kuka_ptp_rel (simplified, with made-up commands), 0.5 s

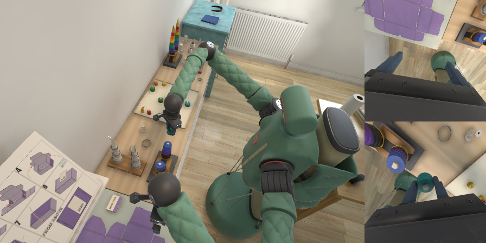R joints 111 25 -93 110 -70 89 38, 631 62 194, 0 0 -100, 73 -68 0, 40. L joints 143 79 -109 113 113 -116 38, 544 524 348, 0 0 -100, 0 -100 0, 110. Torso joints 457. Base. Camera 502 732 1102, 7 -63 -77, -97 -23 10

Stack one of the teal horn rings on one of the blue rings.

R: PTP_REL {A1 -0.80, A2 -7.11, A3 3.61, A4 -5.35, A5 0.29, A6 2.31, A7 -21.99}
R: GRIP(30.0)
L: PTP_REL {A1 -0.01, A2 -0.03, A3 0.00, A4 0.16, A5 0.02, A6 0.06, A7 0.16}
SET_torso({t1 1.2})
